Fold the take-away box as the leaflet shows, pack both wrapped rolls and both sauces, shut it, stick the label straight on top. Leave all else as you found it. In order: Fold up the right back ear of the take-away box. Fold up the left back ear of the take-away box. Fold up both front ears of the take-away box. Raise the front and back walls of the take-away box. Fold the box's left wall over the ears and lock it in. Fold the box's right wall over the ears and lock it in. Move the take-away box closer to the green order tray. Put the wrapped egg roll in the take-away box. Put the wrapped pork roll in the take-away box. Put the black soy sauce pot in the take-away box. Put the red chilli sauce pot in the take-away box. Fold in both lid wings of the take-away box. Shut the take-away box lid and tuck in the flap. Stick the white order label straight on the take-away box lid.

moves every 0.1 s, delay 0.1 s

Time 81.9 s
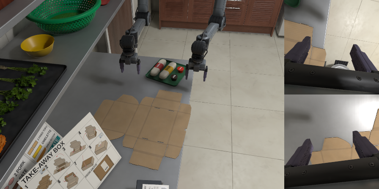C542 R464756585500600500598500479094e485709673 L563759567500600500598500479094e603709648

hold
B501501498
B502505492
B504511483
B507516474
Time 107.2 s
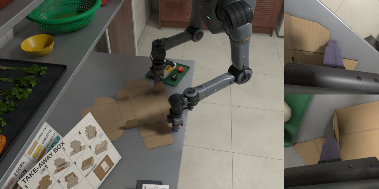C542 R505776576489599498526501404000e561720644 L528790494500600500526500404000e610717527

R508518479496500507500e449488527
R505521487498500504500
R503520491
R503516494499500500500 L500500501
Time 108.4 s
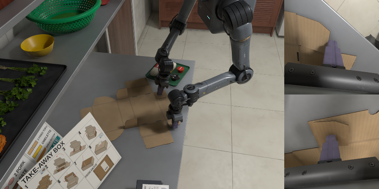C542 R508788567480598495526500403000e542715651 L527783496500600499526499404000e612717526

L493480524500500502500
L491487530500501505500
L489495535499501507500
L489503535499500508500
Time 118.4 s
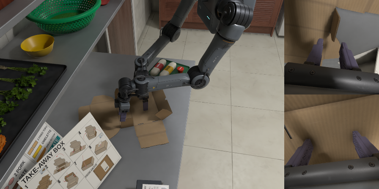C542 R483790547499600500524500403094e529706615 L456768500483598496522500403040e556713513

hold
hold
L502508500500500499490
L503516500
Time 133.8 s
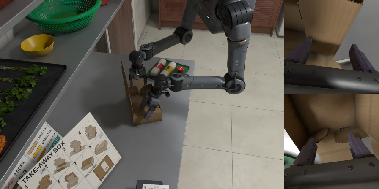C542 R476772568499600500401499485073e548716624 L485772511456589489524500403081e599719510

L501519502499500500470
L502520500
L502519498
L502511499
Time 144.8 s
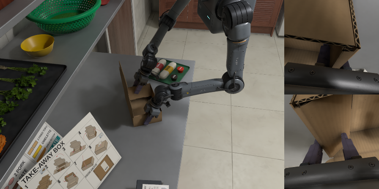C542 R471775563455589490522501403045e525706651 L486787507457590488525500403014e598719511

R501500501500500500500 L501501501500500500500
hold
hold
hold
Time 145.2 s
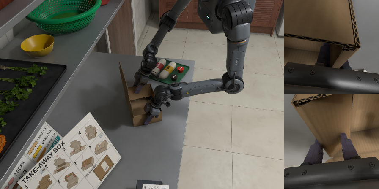C542 R471775563455589491522502403043e525707651 L486787507458590489525500403014e598720511

hold
R499497500494498498500
R498493500490497497500
R498490500489498497500
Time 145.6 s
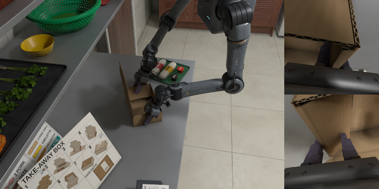C542 R471774563457589485524495403043e527708654 L486787506458590489526500403014e598719511

R498489499489499497500
R498494500493500498500
R499498500
hold
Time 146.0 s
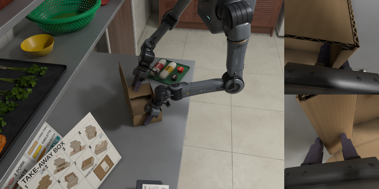C542 R470771563460588473525482405043e529708657 L486787507458590489526500403014e598719511

hold
R500505500505500501500e494496495
R500509500510500503500
R500510499511500504500
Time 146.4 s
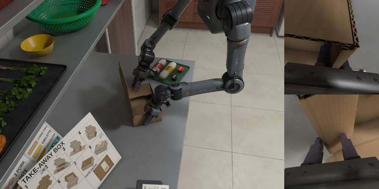C542 R470772563459588478525487404042e527707655 L486787507458590488526500403014e598719511

R500513499510500503500
R500513500506500501500
R500512500502500500500
R500512501
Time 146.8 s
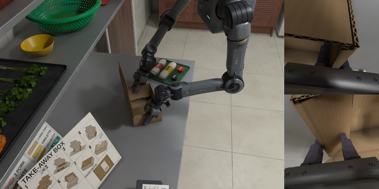C542 R469775563456589488525500403043e525706651 L486787507458590488526500403014e598719511

R501512501
hold
hold
R501505500492500497500
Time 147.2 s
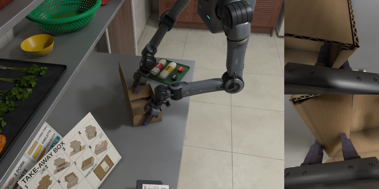C542 R469775563456589489525501403043e525706650 L486787507458590488526500403014e598719511

R501499501485500496500
R500501501488500497500
R500506500
R500510500500499500500
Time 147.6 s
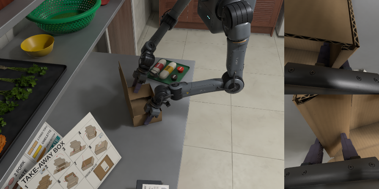C542 R469775563459588477524486404043e528707655 L486787507458590488526500403014e598719511

R501511500
R501508500501500500500
hold
hold
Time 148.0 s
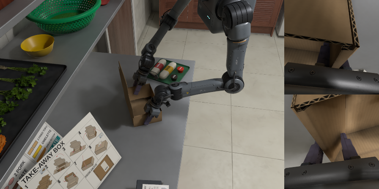C542 R469778563459588478525488404042e527707654 L486787507458590489526500403014e598719511

hold
R501508501503500501500
R501514501505500502497
R500516501506500502500
R500514502507500502490
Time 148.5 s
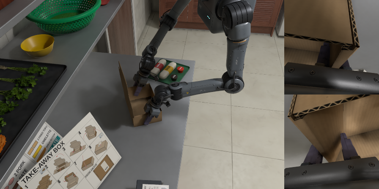C542 R470782563457589482525493404042e526707652 L486787507458590489526500403014e598719511

R500510503507500502500
R499506504507500502490
R499503505504500501490
R498503508503501501490
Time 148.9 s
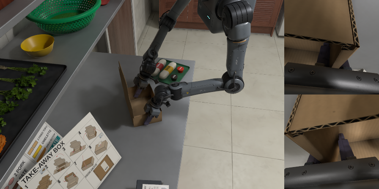C542 R469785564455589489526501403031e525706650 L486787507458590488526499403014e598719511

R498503509504501501490
R498503509505501501490
R498503507509501502490
R499503506511501503490 L500501501
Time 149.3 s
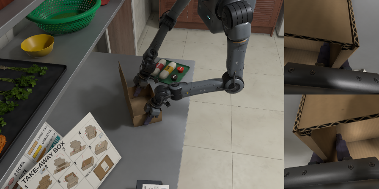C542 R469785566455589489526501403022e525706651 L486787507458590489526500403014e598719511

R499502505507501501490
R500502503502501500491e497499498
R501501501499501499492e498499501
R500501501497501498493
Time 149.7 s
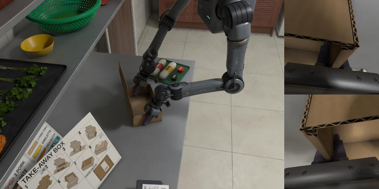C542 R469785567455589490526502403013e524706652 L486787506458590488526499403014e598719511

R500500501499501499493
R500500501500501500494
hold
hold
hold
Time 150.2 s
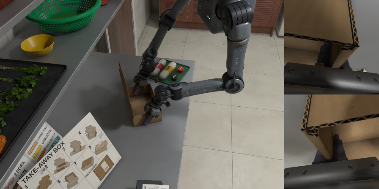C542 R469785567455589488526500403013e524706652 L486787507458590489525500403014e598719511

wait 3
R500505500502501500508
R500508501504501500500
R500510501504500500508
R500512500
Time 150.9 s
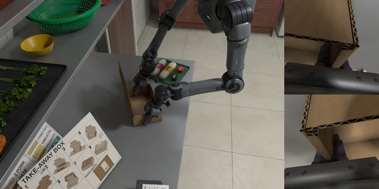C542 R469785567456589490526502403015e524706651 L486787507458590488526500403014e598719511

R500512500502501501508
R501513501
R501513500
R501514500
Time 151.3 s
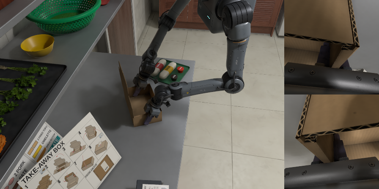C542 R468787567456589491526503403015e524706650 L486787507458590488526499403014e598719511

R501514500
hold
hold
hold
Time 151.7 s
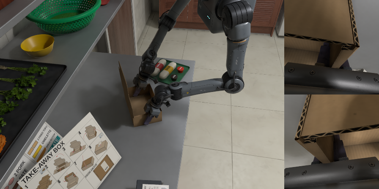C542 R468787567457590491526503403015e524706650 L486787507458590488526499403014e598719510

R500510499499500501500
R498507499497500501500
R498505499497499501500
R498503499 L500500501
